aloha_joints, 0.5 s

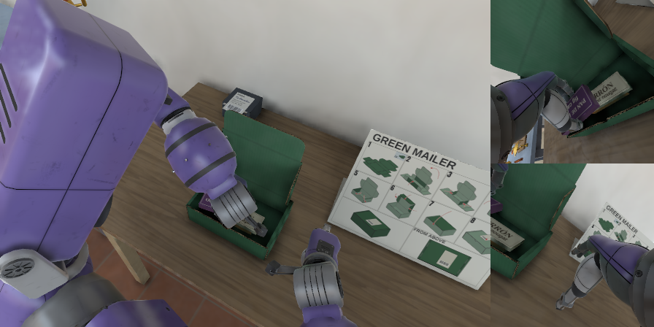R joints 53 73 -23 131 50 -60 37, 486 -251 117, 17 4 -98, 95 25 17, 96, tips 15 -12 123, 24 104 125, 6 106 125, -10 40 66. L joints 143 -1 -115 105 84 -98 115, 444 -4 125, -14 36 -92, -93 -37 0, 50, tips 14 -15 124, 23 -79 125, 6 -79 125, -10 -43 56. Torso joints 354. Base. Camera 143 -287 788, 51 38 -77, 66 -75 6
[2.504, -0.018, -2.000, 1.834, 1.472, -1.706, 2.007, 0.52, 0.014, -0.015, 0.124, 0.023, -0.079, 0.125, 0.006, -0.079, 0.125, -0.010, -0.043, 0.056, 0.919, 1.274, -0.407, 2.289, 0.881, -1.044, 0.647, 1.00, 0.015, -0.012, 0.123, 0.024, 0.104, 0.125, 0.006, 0.106, 0.125, -0.010, 0.040, 0.066, 0.354, 0.000, 0.000, 0.000]

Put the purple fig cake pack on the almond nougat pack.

[2.286, -0.027, -1.975, 1.671, 1.187, -1.693, 1.810, 0.37, 0.017, -0.054, 0.113, 0.022, -0.061, 0.122, 0.005, -0.057, 0.118, -0.010, -0.043, 0.056, 0.914, 1.274, -0.408, 2.288, 0.878, -1.039, 0.648, 1.00, 0.015, -0.012, 0.122, 0.024, 0.106, 0.124, 0.007, 0.107, 0.126, -0.010, 0.040, 0.067, 0.355, 0.000, 0.000, 0.000]
